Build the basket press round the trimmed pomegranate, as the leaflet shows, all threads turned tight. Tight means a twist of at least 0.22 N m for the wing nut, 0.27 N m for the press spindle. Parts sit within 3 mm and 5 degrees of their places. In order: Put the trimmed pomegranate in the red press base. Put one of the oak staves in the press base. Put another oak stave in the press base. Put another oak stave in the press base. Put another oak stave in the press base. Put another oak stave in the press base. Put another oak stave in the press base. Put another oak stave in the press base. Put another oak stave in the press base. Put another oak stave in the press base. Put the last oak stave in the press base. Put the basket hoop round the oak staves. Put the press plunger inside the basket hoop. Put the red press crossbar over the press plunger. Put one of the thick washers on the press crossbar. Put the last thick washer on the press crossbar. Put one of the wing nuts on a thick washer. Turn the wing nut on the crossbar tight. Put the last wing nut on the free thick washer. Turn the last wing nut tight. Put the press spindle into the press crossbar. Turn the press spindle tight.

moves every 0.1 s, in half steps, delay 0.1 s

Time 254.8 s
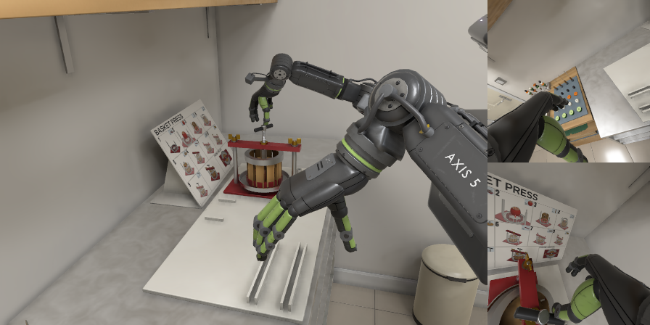C523 R515596570500600500454500589063t520510624i524588625m506588625r490540566l479539560e599573542 L520576359500600501600500491096t515512623i521394624m504394625r487393622l472396602e570560291

R479500437t495493500e478494492
R460500455t498491500
R456498476t502491500
R464498493t505494500
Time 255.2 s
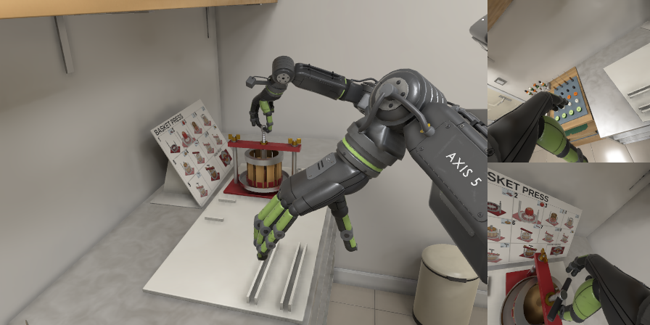C523 R513597559501600501454500589065t509508624i524588625m506588625r490540566l479539560e597573542 L520576359500600501600500491096t515512623i521394624m504394625r487393622l472396602e570560291

R474496503t507497500
R483496505t508500501
R489496506t508503501
Rt509506501
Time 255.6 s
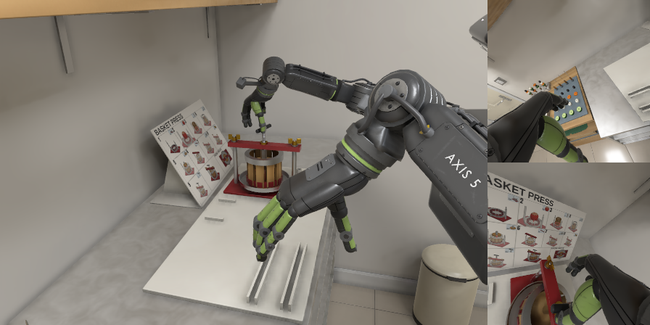C523 R507597559501600500454500589075t510498623i524588625m506588625r490540566l479539560e591572540 L520576359500600501600500491096t515512623i521394624m504394625r487393622l472396602e570560291

Rt510509501
Rt510511501
Rt511512501
Rt511513501
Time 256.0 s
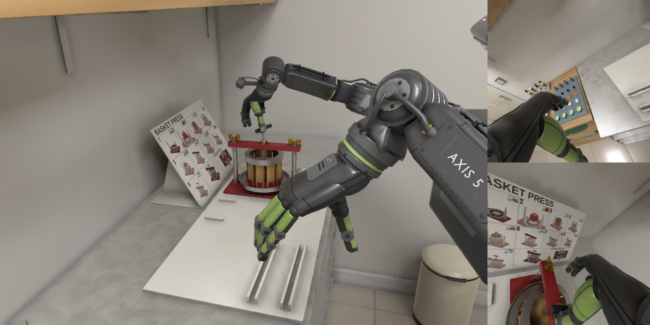C523 R507597560501600500453500588075t511498624i524588625m506588625r490540566l479539560e591572539 L520576359500600501600500491096t515512623i521394624m504394625r487393622l472396602e570560291

R492496502t512514501
R491496504t512515501
Rt512516500
Rt512517500
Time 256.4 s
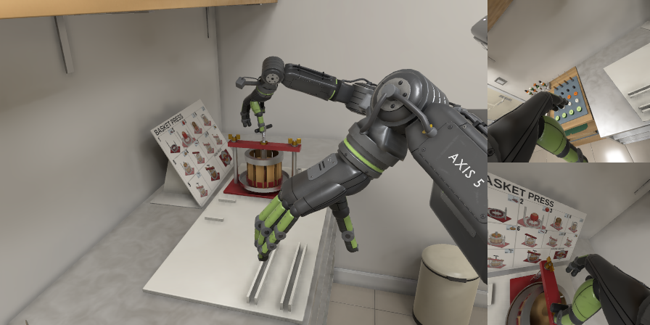C523 R507597560502600500453500588074t512499624i524588625m506588625r490540566l479539560e591572539 L521576359500600501600500491096t515512623i521394624m504394625r487393622l472396602e570560291

Rt513519500
Rt513519500
Rt513520500
R502496498t513521500
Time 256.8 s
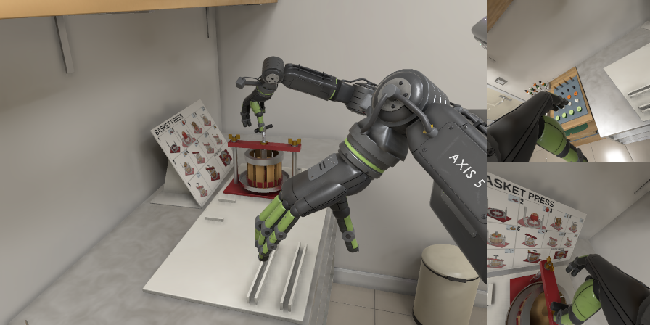C523 R507597560502600500453500588073t513500624i524588625m506588625r490540566l479539560e591572539 L521576359500600501600500491096t515512623i521394624m504394625r487393622l472396602e570560291

R513496491
R511496494t512520499
R502496498t509516499
Rt507514499
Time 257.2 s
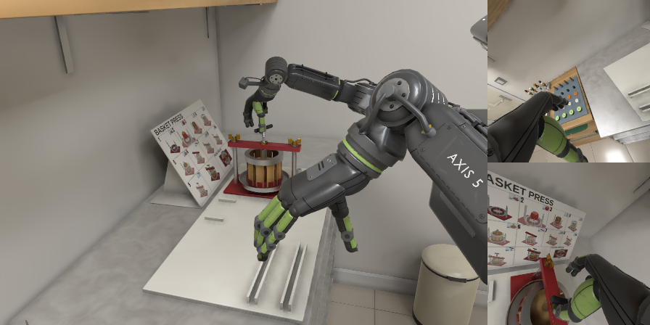C523 R509597559501600501453500588065t519508625i524588625m506588625r490540566l479539560e593573540 L520576359500600501600500491096t515512623i521394624m504394625r487393622l472396602e570560291

Rt506512499
Rt505511499
R496484501
R496470501t504510499
R498460498500496502500t503509500
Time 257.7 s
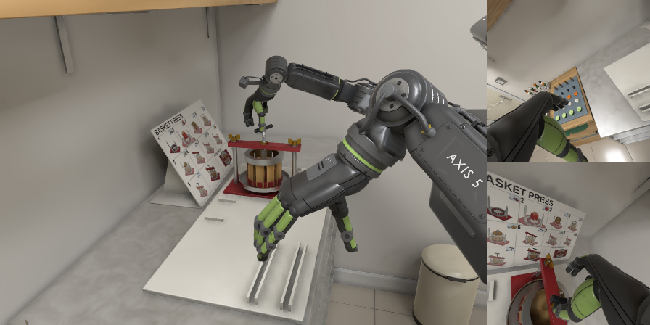C523 R509596558501600500453500588064t520510624i524588625m506588625r490540566l479539560e593573540 L520576359500600501600500491096t515512623i521394624m504394625r487393622l472396602e570560291

R502460491500486500500t500506500
R511464475500476500500t495493500
R516468460500470500500t494489500
R519474451500466500500t495490500
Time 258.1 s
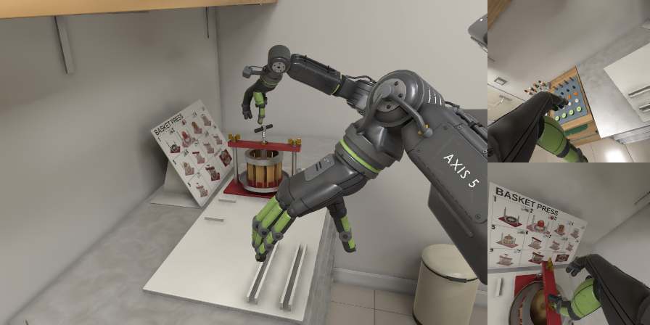C523 R510588555501600500442500582059t519514624i524588625m506588625r490540566l479539560e593571540 L520576359500600501600500491096t515512623i521394624m504394625r487393622l472396602e570560291

R518478447500464500500t497494500
R516484448500464500500
R514486448498464500500
R516486450498466500500
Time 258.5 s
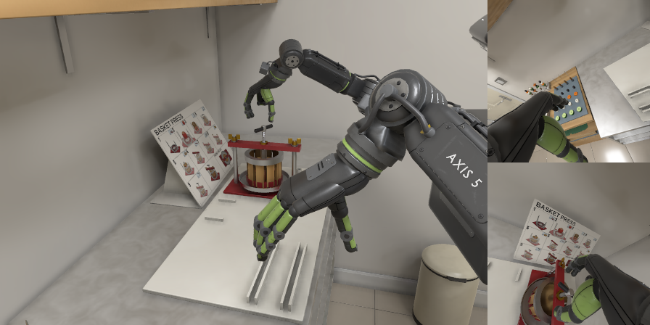C523 R513584544501600501423500563067t515506624i524588625m506588625r490540566l479539560e598571542 L520576359500600501600500491096t515512623i521394624m504394625r487393622l472396602e570560291

R518488449500466500500
R518488447500464500500e519492504
R518490447498464500500e513496504
R516488448498466500500e509502502
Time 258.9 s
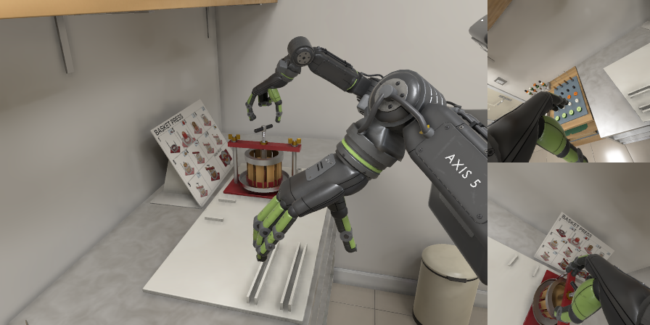C523 R516582533500600501409500541067t515506624i524588625m506588625r490540566l479539560e602570543 L520576359500600501600500491096t515512623i521394624m504394625r487393622l472396602e570560291

R516492450500466500500e504502501
R514492458500472500500e506496501
R509494472498482500500e504498501
R505494485498490500500
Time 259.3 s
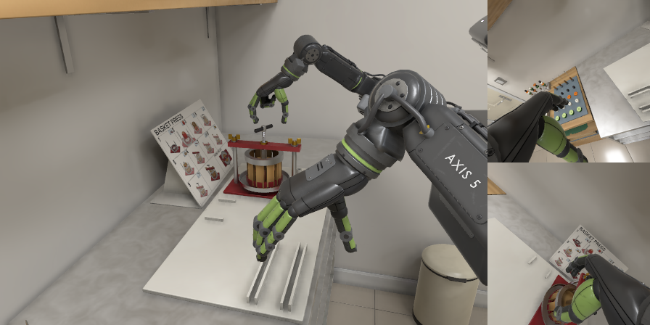C523 R518581524500600501402500519068t515506624i524588625m506588625r490540566l479539560e603570543 L520576359500600501600500491096t515512623i521394624m504394625r487393622l472396602e570560291

hold
hold
hold
hold
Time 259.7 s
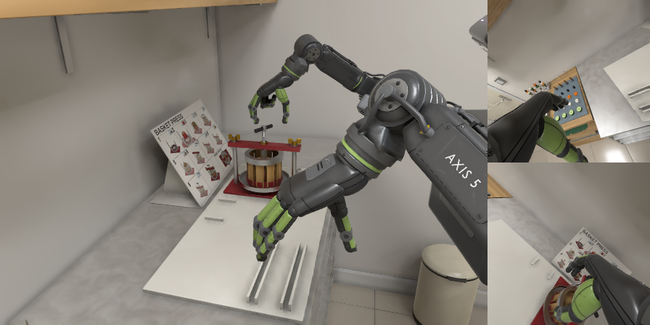C523 R519581522500600500401500516068t515506624i524588625m506588625r490540566l479539560e603570543 L520576359500600501600500491096t515512623i521394624m504394625r487393622l472396602e570560291

hold
hold
hold
hold
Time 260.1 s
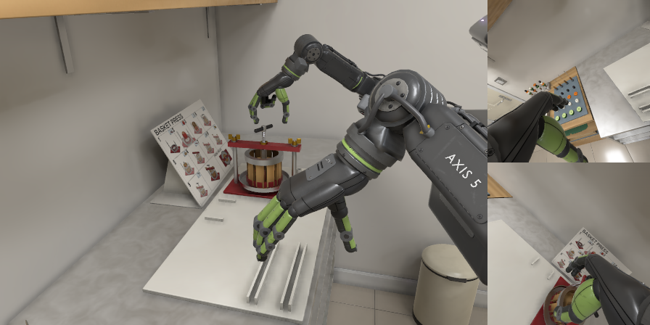C523 R519581522500600500401500517068t515506624i524588625m506588625r490540566l479539560e603570543 L520576359500600501600500491096t515512623i521394624m504394625r487393622l472396602e570560291

hold
hold
hold
hold
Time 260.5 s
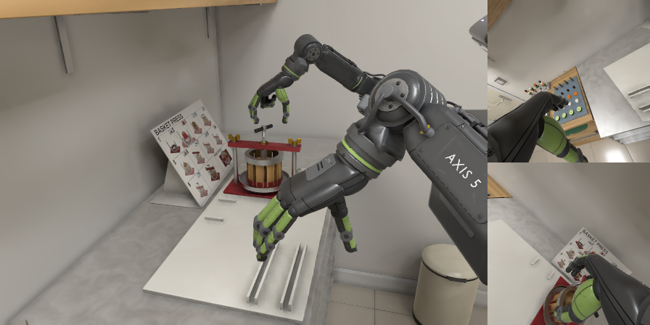C523 R519581523500600500401500517068t515506624i524588625m506588625r490540566l479539560e603570543 L520576359500600501600500491096t515512623i521394624m504394625r487393622l472396602e570560291

done
